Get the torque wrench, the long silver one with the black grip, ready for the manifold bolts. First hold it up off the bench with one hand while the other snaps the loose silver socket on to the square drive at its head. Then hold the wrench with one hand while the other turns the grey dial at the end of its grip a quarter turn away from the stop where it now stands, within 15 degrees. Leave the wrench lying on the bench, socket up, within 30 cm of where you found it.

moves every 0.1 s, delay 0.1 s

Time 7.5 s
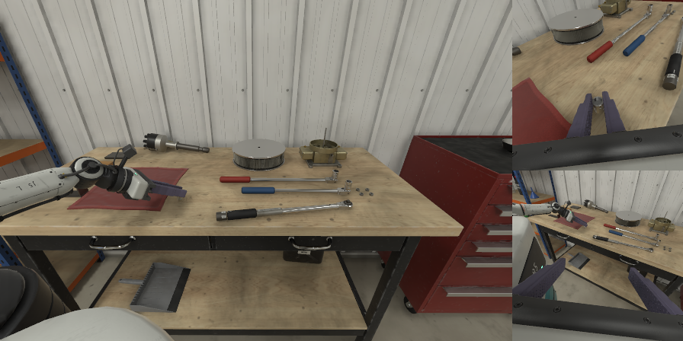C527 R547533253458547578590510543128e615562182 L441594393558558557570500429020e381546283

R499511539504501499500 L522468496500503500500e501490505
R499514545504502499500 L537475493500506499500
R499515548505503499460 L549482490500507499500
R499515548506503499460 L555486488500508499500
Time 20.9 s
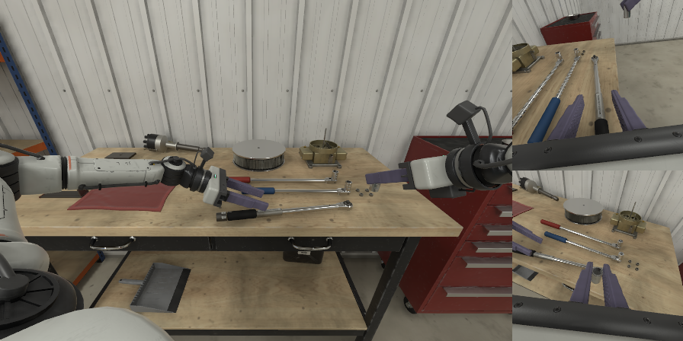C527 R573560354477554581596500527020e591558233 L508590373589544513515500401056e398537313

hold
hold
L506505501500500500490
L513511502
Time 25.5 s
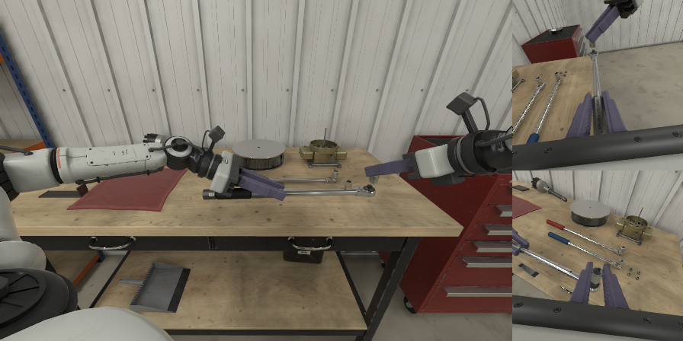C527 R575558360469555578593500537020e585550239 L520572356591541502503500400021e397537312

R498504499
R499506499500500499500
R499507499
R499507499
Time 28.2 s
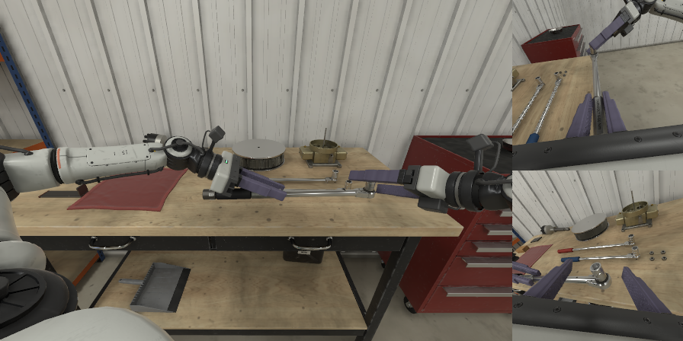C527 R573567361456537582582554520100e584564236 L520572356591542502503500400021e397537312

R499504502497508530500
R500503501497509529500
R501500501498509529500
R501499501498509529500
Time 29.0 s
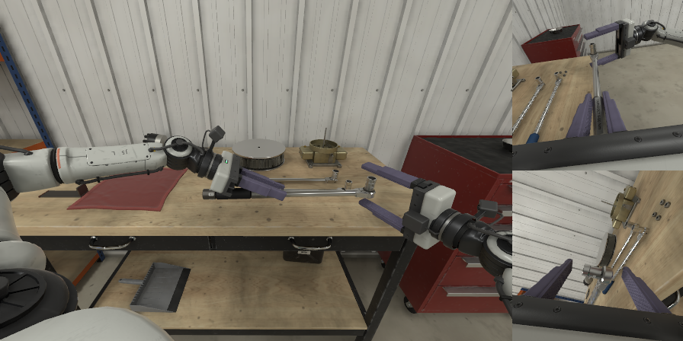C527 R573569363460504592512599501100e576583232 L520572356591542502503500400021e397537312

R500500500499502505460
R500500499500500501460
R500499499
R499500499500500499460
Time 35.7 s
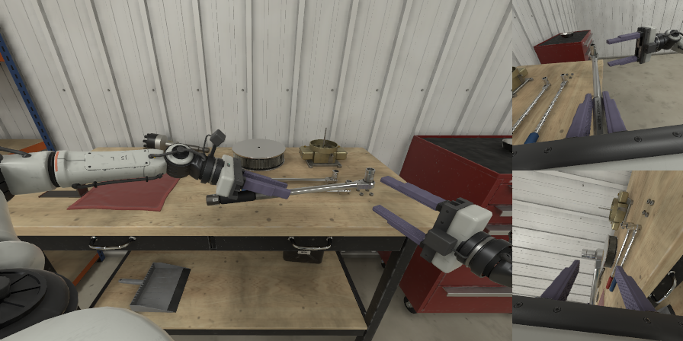C527 R578569349464501593505600501072e579594220 L523571358593535512514496401021e396537311

R500501485506501488500 L512494505495487490500
R498501490505501490500 L509494504497491493500
R497500493504501491500 L508493503498493494500e507490506
R497500493504501491500 L509492502498493494500e509488508
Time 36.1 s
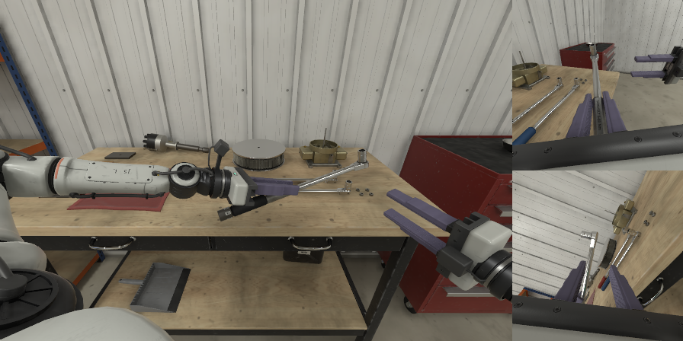C527 R578570342466500594522597508048e579599213 L527570360592524530534486407021e397536312

R498501492506501489500 L512490501498492492500e510495510
R497503488507502484500 L514489504497487490500e511511513
R495501486509502481500 L516488506496484487500
R495502485510503480500 L515490507495483487500
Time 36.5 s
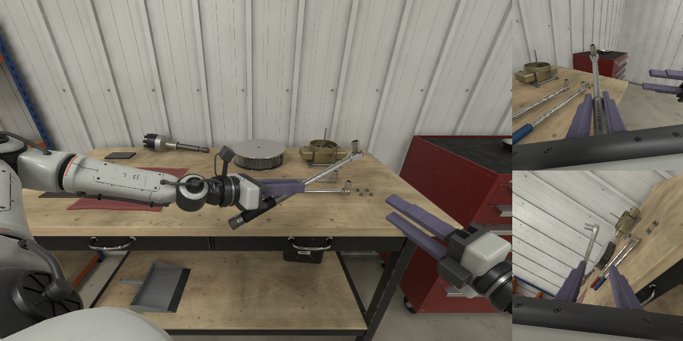C527 R577570339468498595540591515048e579602209 L531569361588517544546477415021e402534316

R495502485509503480500 L515489508495483487500
R495501485509502480500 L514490507496483487500
R496501485510502479500 L514491506496483487500
R495502485510503479500 L513492505496483487500
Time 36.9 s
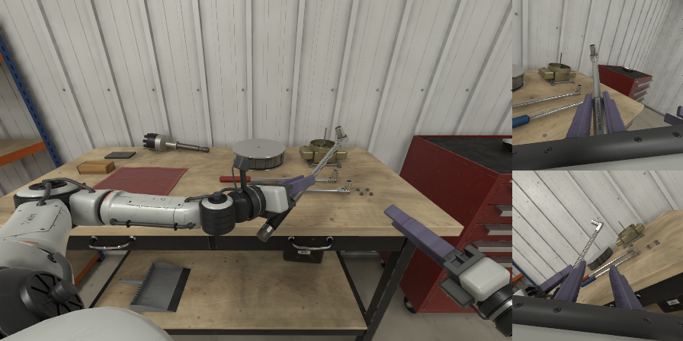C527 R575571332471495595566571524048e578606201 L537567365575508566563460434021e412561322

R495502485509503480500 L513493504495484488500
R494502485509502480500 L512494504495484488500
R494502484509502480500e495506484 L512494504495484488500
R494501484510503480500 L512494504496484488500
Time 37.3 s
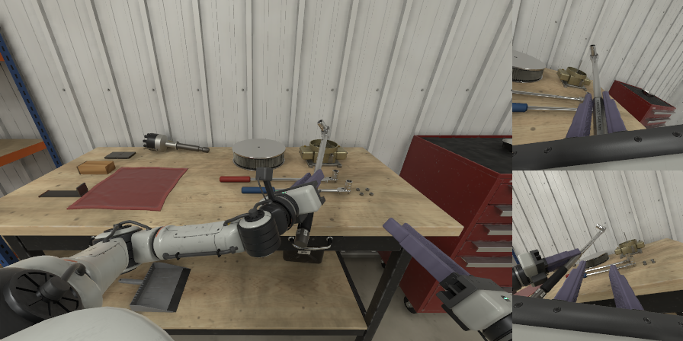C527 R573572326472490596585544529048e577609194 L543565368554503584570443457021e436586322

R495501485510503479500 L512494503496484488500
R495502485509502479500 L511495502496484488500
R494501485509502480500 L511495502496484488500
R495501486508502482500 L510495502496485489500
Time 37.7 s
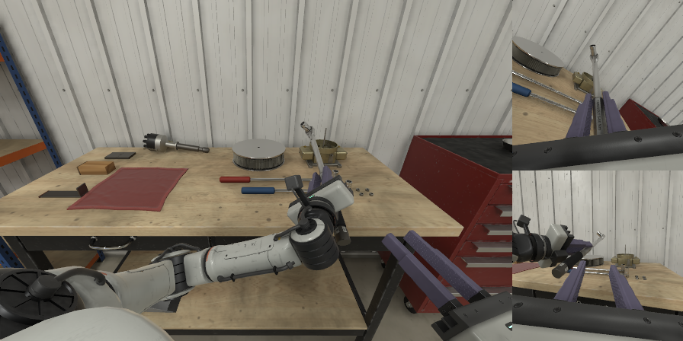C527 R570574319473486595595511529048e575611187 L547564370529503596567428482021e462597317

R496501489507502486500 L509495501497487490500
R497501492505501490500 L506495500498491493500
R497500495503501494500 L504496500500496496500
R499499498501500497500 L501497500501499498500
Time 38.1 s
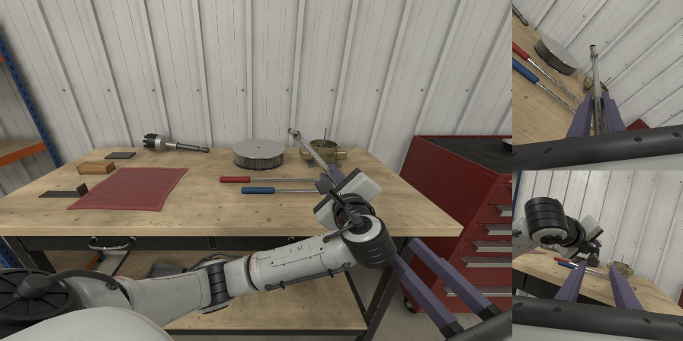C527 R569574315472482594596487526048e573613182 L551564370508508599558419502021e481596311

L500497499502500500500
hold
hold
hold
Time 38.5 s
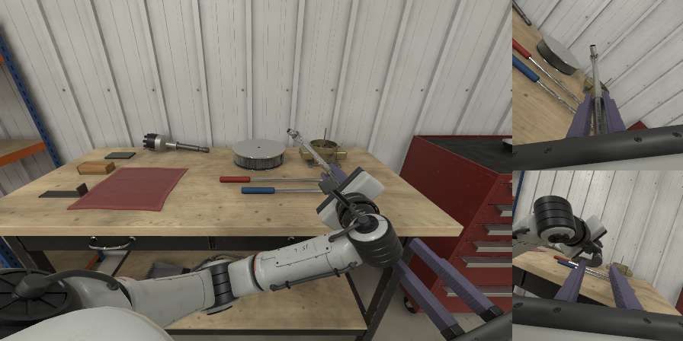C527 R569574314471482594595485526048e573613182 L552564371507508599558418502021e482596311

hold
R499499499
L499497499
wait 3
R498499503500501500494 L500497499502499500500
R496497508
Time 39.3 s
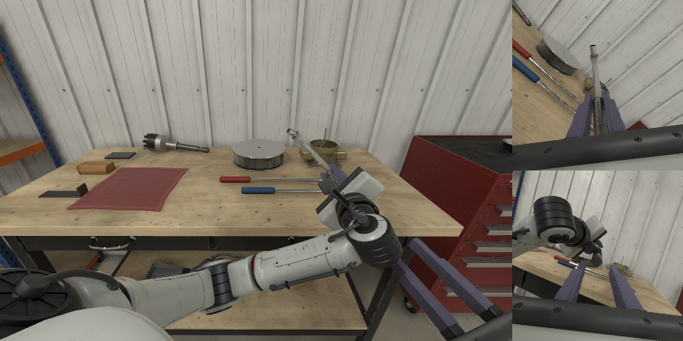C527 R568574314471482594595485526048e573613182 L551564370507508599558418502021e482596311

R494496513500501500500
R493495517499502500500
R493495518 L499497500
R494496516
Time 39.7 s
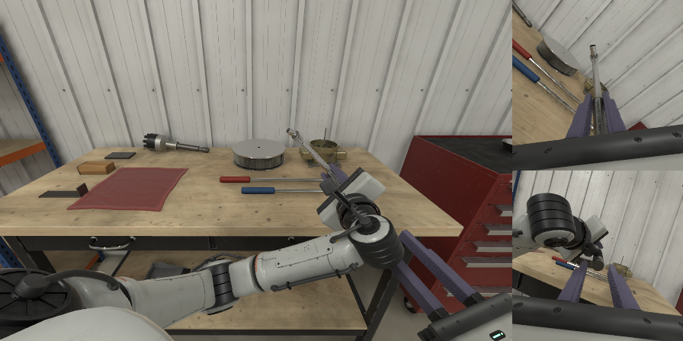C527 R566573320473483595596485524042e573612187 L552564370507507600558418502021e482596311

R495497515
R496497513
R497497510
R498498507
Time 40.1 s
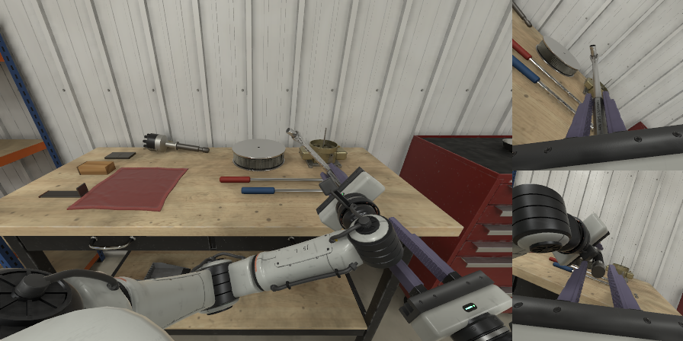C527 R564571327474483595596485524042e573611194 L551564371506507600558418502021e482596311

hold
R499500500
R500500499500500500460
R500500499500500500460
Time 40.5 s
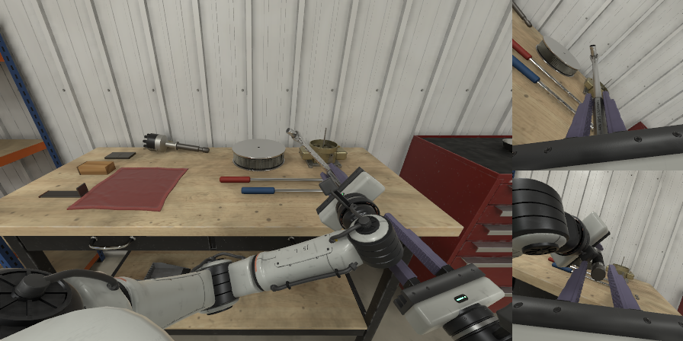C527 R564571329474483595596485524042e572611196 L551564371506507600558418502021e482596311

R500500499500500500460
hold
R499499499500500500469
hold
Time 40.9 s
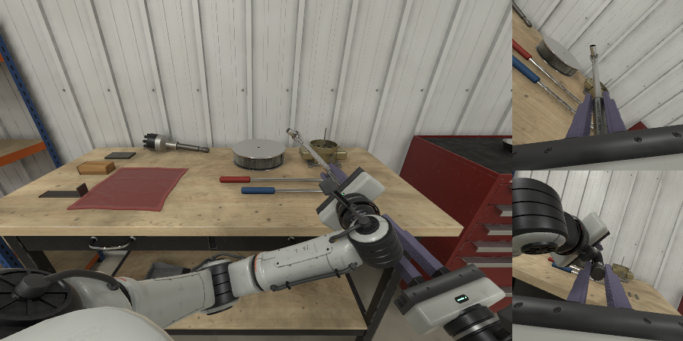C527 R564571329474483595596485524026e572611196 L551564371507507600558418502021e482596311

hold
hold
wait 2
R500499499502501493500
R500499499504502485500
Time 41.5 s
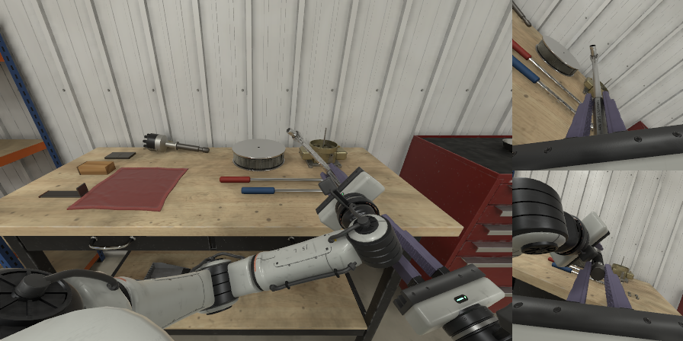C527 R564571329474483595596484523026e572611196 L551564371507507599558418502021e482596311

R500500499506504476500
R499500500508505469500
R499500500509506466500e511495498
R500500499509506466500
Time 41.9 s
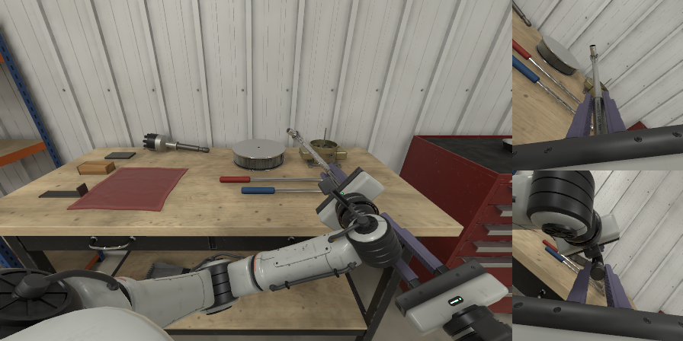C527 R564571329474483595584447514026e576609195 L551564371507507599558418502021e482596311

R500500499509506466500
R500499499509505466500e513492498
R500500500509506466500
R500500500509506466500
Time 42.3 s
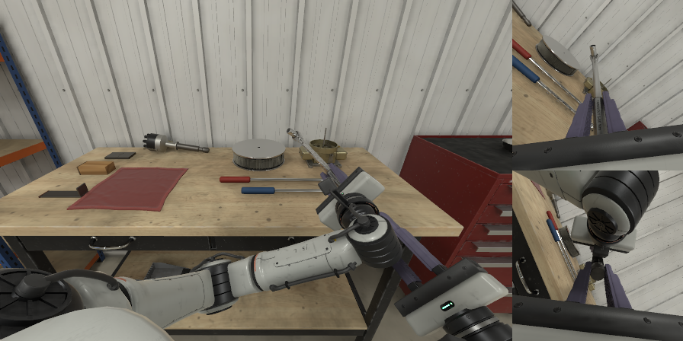C527 R564571329474483595548412498026e581606194 L551564371507507599558418502021e482596311

R500500499509506466500
R500500499508505467500
R500500500507504473500
R500500500505503481500
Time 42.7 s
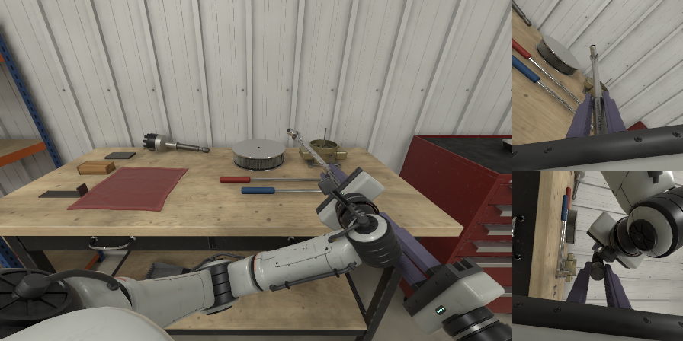C527 R564571329474483595500401483026e588602193 L551564371507507599558418502021e482596311

R500500499502502490500 L500497499
hold
hold
hold
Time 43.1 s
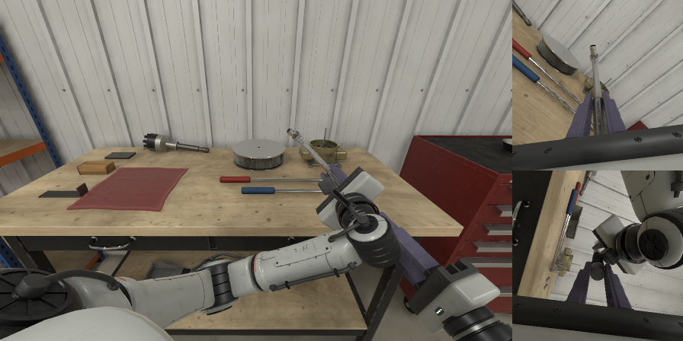C527 R564571329474484595487403480026e590600192 L552564371507508599558418502021e482596311

R500501500500500500512
hold
hold
hold
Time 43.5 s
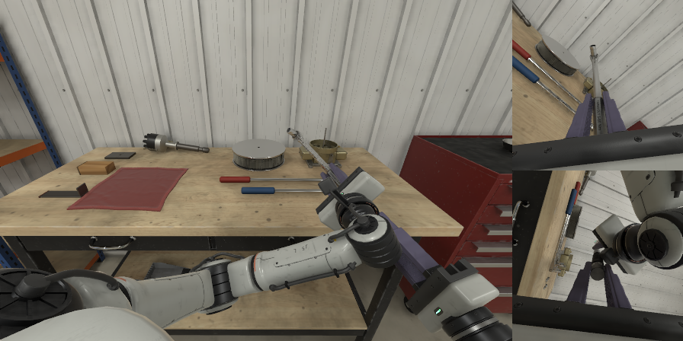C527 R563571329474483595487403479034e590600192 L552564371507507599558418502021e482596311

R501499499500500500506 L500497499501500500500
R502500494
R504501487
R507503477
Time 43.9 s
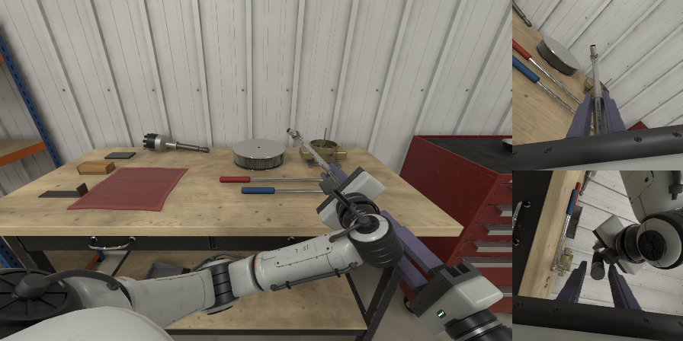C527 R564571327474483595487403480044e591600191 L552564370507507599558419502021e482596311

R509502470e503503470
R511499468e497507469
R514495470e499503471 L499497499502501500500
R516491473e502498475 L498498499503505503500
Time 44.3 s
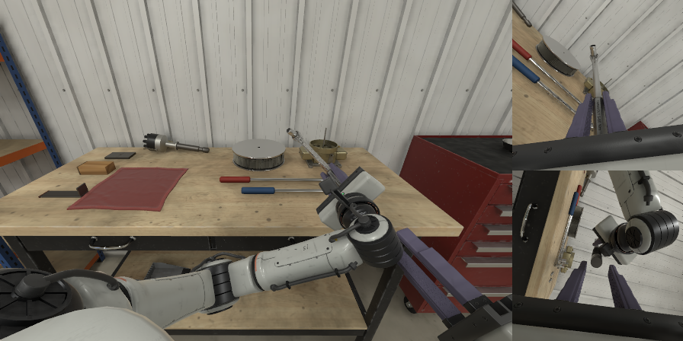C527 R569572315474484595487403480044e592601180 L551564371507507599558419502021e482596311

R517488475e503497477 L496501499503509506500
R517487477e502496479 L493503500504512509500
R517488477e501496480 L492503500506515511500
R516488477e500497481 L491504499507517513500
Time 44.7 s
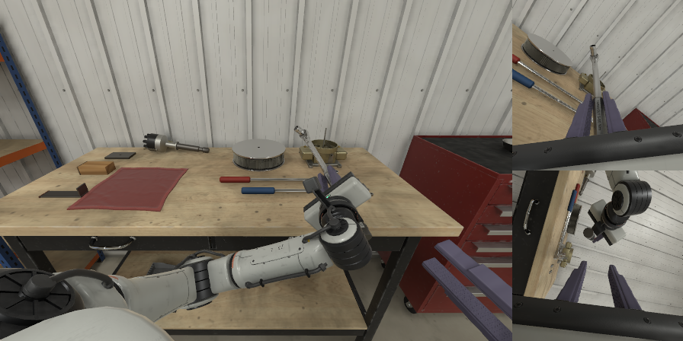C527 R576567304474484595487403480044e594599169 L550565371523505597566426488021e472598314

R515489479 L490505499506518513500
R511491484 L490505500506518513500
R507494490 L489505501507518512500
R503497495 L488505501507517512500
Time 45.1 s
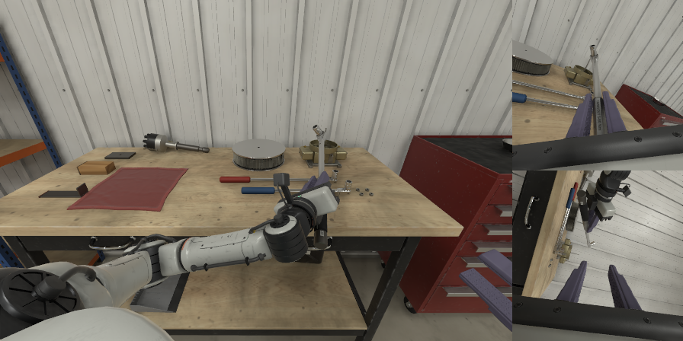C527 R582563296474484595487403480044e594597161 L546569370550505586572442462021e445592320

R501499498 L488505501507517512500
L488505501507518512500
L486506502507518512500
L485506503507518512500
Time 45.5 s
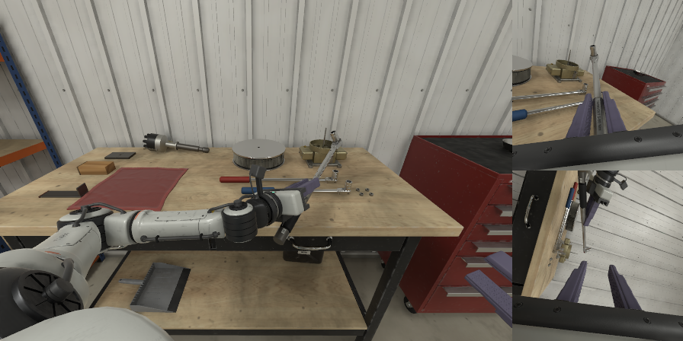C527 R583563296474484595487403480044e594597160 L541573371572510569566461436021e420573323

L485507503507518512500
L484508503507518512500
L483508503507518512500
L482508504506518512500
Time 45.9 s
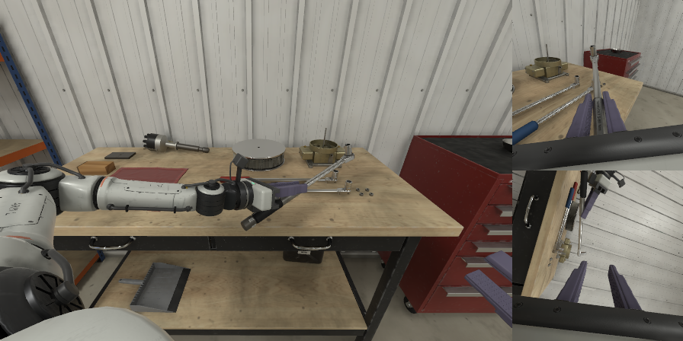C527 R583563296474483595487403480044e593598160 L534578372587520546549479415021e406549321

Re500500499 L482508505506517512500e498477498
L483509506507516511500e501486500
L486511505507515510500e505501504
L489516505505511507500e502519504
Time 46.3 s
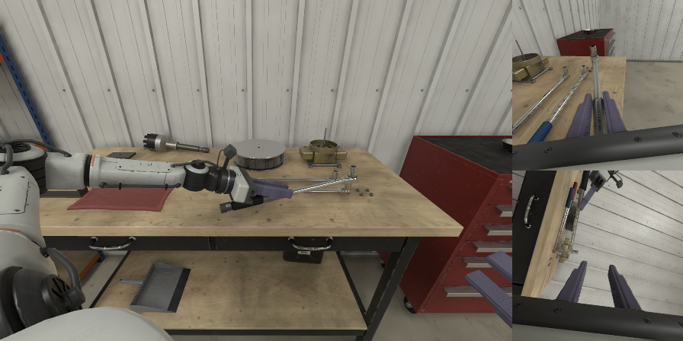C527 R583563296474483595487403480044e593598160 L526583374591535522525495403021e404537319

Re501500500 L493522505504507503500e502543501
L499525503503503500500e503547500
L496530504e502543497
L498523503e503528498
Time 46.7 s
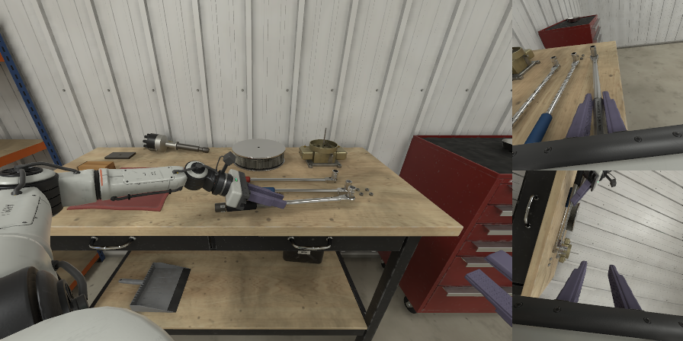C527 R583563296474483595487403480044e594597161 L522595375590542514515500401021e405549320

L503507501e505515501
L502504498e503507501
L500501500500500500500e503504502
Le503502502
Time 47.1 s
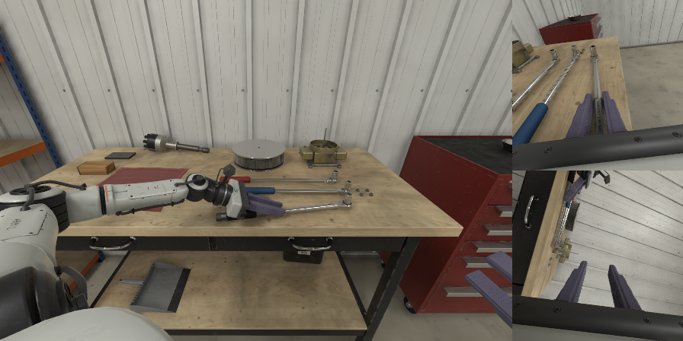C527 R583563296474483595487403480044e594597161 L523600376590540515516501401021e405557318

hold
L499500499500500500500
hold
hold
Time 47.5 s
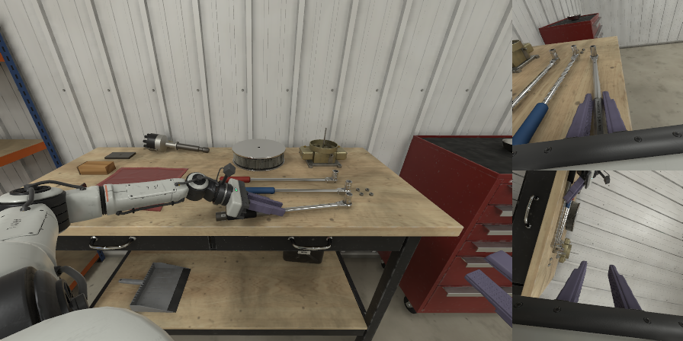C527 R583563296474483595487403480044e594597161 L523600376590540515516501401021e405558318

L499498500501499499500
hold
L500498500
L500498500500499500500
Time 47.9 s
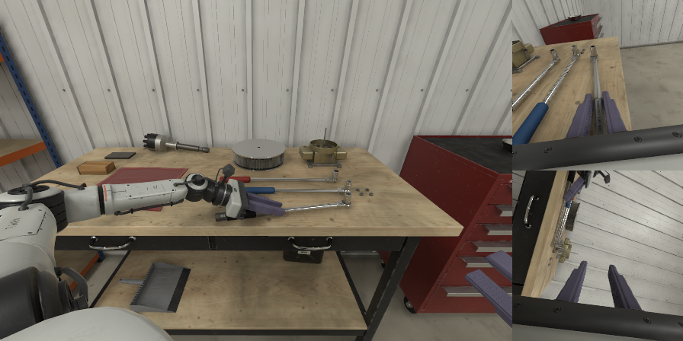C527 R583563296474483595487403480044e594597161 L522600376590540515516501401021e405557318

L501500500499500500515
hold
hold
hold
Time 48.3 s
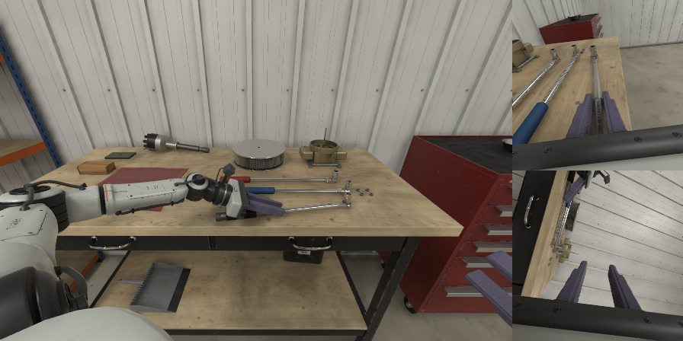C527 R583563296474483595487403480044e594597161 L523600376590540515516500401022e405557318

hold
hold
L500500500
L499496500500501501500
L498492500500502501500
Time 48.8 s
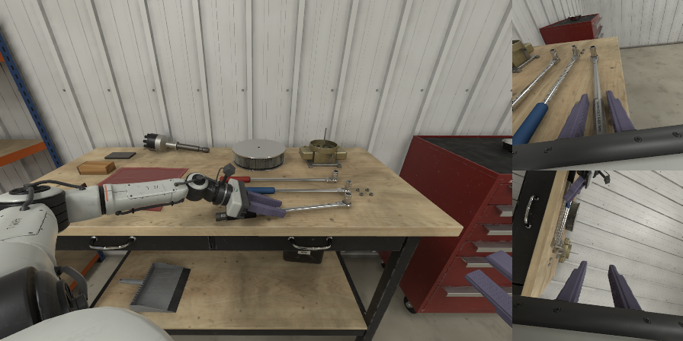C527 R583563296474483595487403480044e594597161 L523600376590540515516500401036e405557319

L495486500
L493480499e494481498
L494476497500500500534e493488496
L492471496499501500500e492508491
